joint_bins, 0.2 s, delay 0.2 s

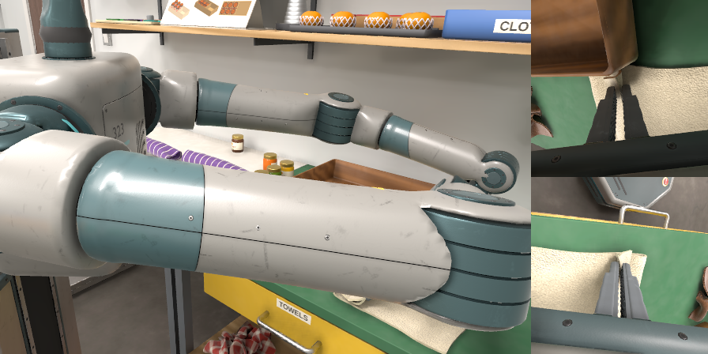R joints 88 14 -104 83 118 -68 12, 550 61 38, -37 30 -88, -65 59 48, 4. L joints 84 11 -98 47 90 -108 -96, 692 208 41, -37 31 -87, 65 -58 -48, 10. Torso joints 642. Base. Camera 324 -604 529, 2 93 -36, 100 -1 3

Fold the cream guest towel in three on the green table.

128 129 129 128 128 128 127 52 128 126 128 124 128 127 126 52 128 128 128 128
